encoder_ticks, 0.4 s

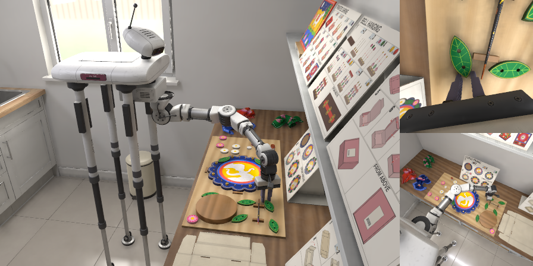R joints -1 95 109 60 -104 -77 11, 818 -305 26, -1 0 -100, -93 -37 1, 20. Torso joints 648. Base. Camera 785 -1657 1005, -18 88 -43, 98 19 -2
2038,3124,3283,2735,868,1176,2174,20,648,0,0,2048

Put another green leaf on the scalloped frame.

2068,3122,3278,2690,863,1163,2187,20,648,0,0,2048
